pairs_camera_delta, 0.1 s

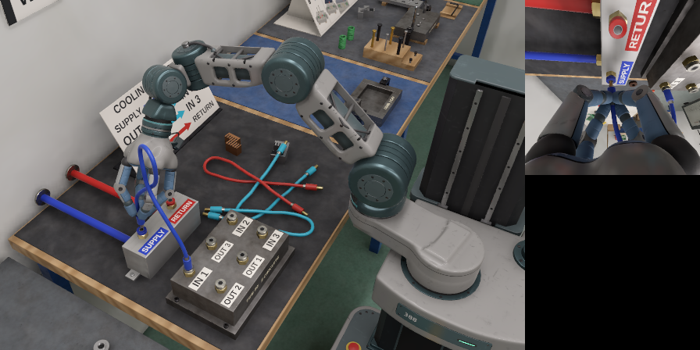R -249 70 1144, -22 95 21, 38 28 -88, 8, tips 0 -11 155, 11 0 155, 0 16 157, -16 0 158. Base. Camera 1833, 0 -73 -69

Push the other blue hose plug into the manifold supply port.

position x=-2 y=+4 z=+0 rotation rx=-0.6 ry=+0.2 rz=-0.2 grip=-8 thumb thumb_x=+0 thumb_y=+1 thumb_z=-1 index index_x=-3 index_y=+0 index_z=-2 middle middle_x=+0 middle_y=-8 middle_z=-4 ring ring_x=+9 ring_y=+0 ring_z=-4 | base forward=+0 left=+0 turn_left=+0.0
